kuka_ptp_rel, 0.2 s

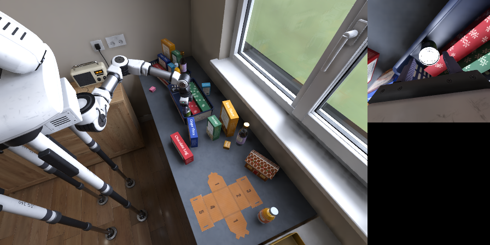R joints -55 98 103 100 84 75 -2, 754 54 91, 1 -1 -100, 66 75 0, 68. Torso joints 638. Base. Camera 394 -641 921, 27 56 -78, 87 -50 -6

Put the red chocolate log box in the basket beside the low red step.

PTP_REL {A1 -0.59, A2 2.87, A3 -3.20, A4 2.97, A5 -2.72, A6 2.18, A7 0.81}
